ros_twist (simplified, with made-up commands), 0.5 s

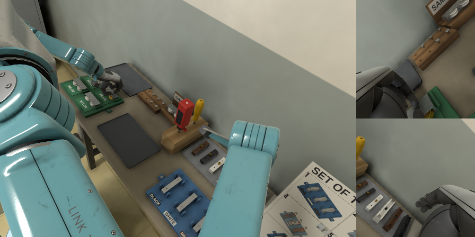R 405 -440 263, 0 0 -100, 100 0 0, 96, tips 15 -12 123, 21 106 124, 4 106 125. L 416 188 36, 0 0 -100, -100 0 0, 2, tips 17 -33 106, 19 -56 108, 7 -44 70. Base. Camera 42 -502 706, 56 44 -71, 73 -66 17

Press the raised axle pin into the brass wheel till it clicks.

right_twist: {linear: {x: 0.000, y: 0.000, z: 0.000}, angular: {x: 0.00, y: 0.00, z: 0.00}}
right_gripper: {position: 0.096}
right_thumb: {thumb_x: 0.000, thumb_y: 0.000, thumb_z: 0.000}
right_index: {index_x: 0.000, index_y: 0.000, index_z: 0.000}
right_middle: {middle_x: 0.000, middle_y: 0.000, middle_z: 0.000}
left_twist: {linear: {x: 0.007, y: 0.001, z: 0.011}, angular: {x: 0.00, y: 0.01, z: -0.01}}
left_gripper: {position: 0.012}
left_thumb: {thumb_x: 0.000, thumb_y: 0.008, thumb_z: -0.002}
left_index: {index_x: -0.002, index_y: -0.016, index_z: 0.000}
left_middle: {middle_x: 0.000, middle_y: 0.000, middle_z: 0.004}
cmd_vel: {linear: {x: 0.000, y: 0.000}, angular: {z: 0.000}}
